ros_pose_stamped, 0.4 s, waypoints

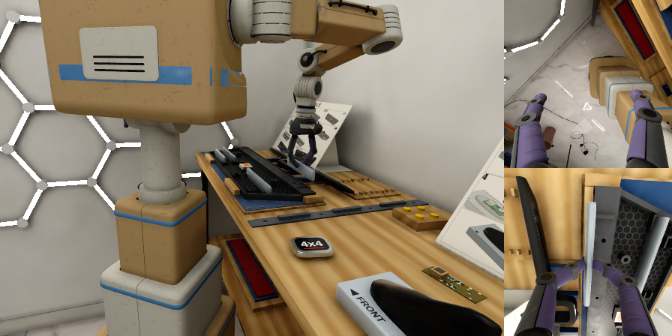R 286 -323 90, 1 2 -100, -62 79 1, 6, tips 0 -11 145, 0 12 146. L 255 256 171, 0 0 -100, 0 -100 0, 126, tips 0 75 146, 0 -74 147. Base. Camera -627 -462 328, 91 30 -27, 32 -95 3
right_pose: {position: {x: 0.2859, y: -0.3229, z: 0.0903}, orientation: {x: -0.327, y: 0.945, z: 0.007, w: 0.006}}
right_gripper: {position: 0.0056}
right_thumb: {thumb_x: 0.0000, thumb_y: -0.0106, thumb_z: 0.1453}
right_index: {index_x: 0.0000, index_y: 0.0117, index_z: 0.1458}
left_pose: {position: {x: 0.2550, y: 0.2562, z: 0.1710}, orientation: {x: -1.000, y: 0.000, z: 0.001, w: 0.001}}
left_gripper: {position: 0.1261}
left_thumb: {thumb_x: 0.0000, thumb_y: 0.0746, thumb_z: 0.1460}
left_index: {index_x: 0.0000, index_y: -0.0741, index_z: 0.1465}
base: {forward: 0.0000, left: 0.0000, turn_left: 0.000}

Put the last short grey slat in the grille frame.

right_pose: {position: {x: 0.2329, y: -0.1871, z: 0.0901}, orientation: {x: -0.328, y: 0.944, z: 0.022, w: 0.013}}
right_gripper: {position: 0.0000}
right_thumb: {thumb_x: 0.0000, thumb_y: 0.0090, thumb_z: 0.1355}
right_index: {index_x: 0.0000, index_y: -0.0173, index_z: 0.1299}
left_pose: {position: {x: 0.2552, y: 0.2571, z: 0.1709}, orientation: {x: -1.000, y: 0.000, z: 0.001, w: 0.001}}
base: {forward: -0.0001, left: -0.0001, turn_left: 0.000}
